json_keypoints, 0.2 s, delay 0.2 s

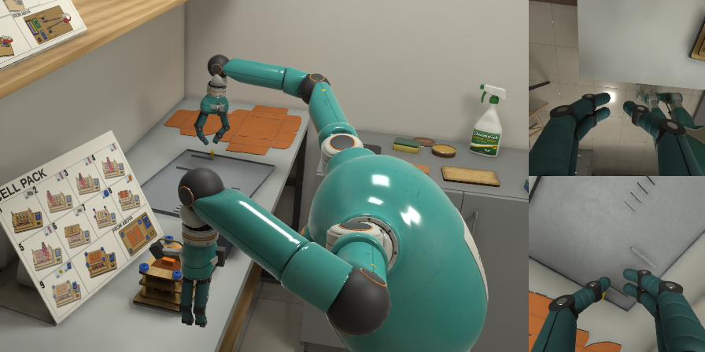R 473 -599 103, 9 2 -100, 90 43 9, 17, tips 0 -17 145, 12 17 146, -12 16 147. L 360 392 171, 0 0 -100, -8 -100 0, 17, tips 0 18 145, 12 -17 146, -12 -17 147. Base. Camera 229 1321 858, 3 -91 -41, -100 -6 6
{"right": {"points": [462.1, -600.9, 222.9, 456.6, -606.8, 101.7, 489.7, -591.1, 105.0], "thumb": [0.0, -17.4, 145.3], "index": [11.5, 16.7, 146.4], "middle": [-11.5, 16.3, 146.5]}, "left": {"points": [360.1, 393.0, 291.1, 358.9, 373.8, 171.2, 362.0, 411.1, 171.0], "thumb": [0.0, 17.5, 145.0], "index": [11.5, -17.1, 146.2], "middle": [-11.5, -16.8, 146.6]}, "base": [0.0, 0.0, 0.000]}

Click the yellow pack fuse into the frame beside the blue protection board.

{"right": {"points": [465.1, -680.7, 202.8, 457.4, -681.5, 81.6, 494.2, -676.9, 85.0], "thumb": [0.0, -17.7, 145.4], "index": [11.5, 17.2, 146.4], "middle": [-11.5, 16.3, 146.2]}, "left": {"points": [360.3, 392.9, 291.0, 359.0, 373.7, 171.1, 362.1, 411.2, 170.9], "thumb": [0.0, 17.6, 145.0], "index": [11.5, -16.7, 146.4], "middle": [-11.5, -16.1, 146.6]}}
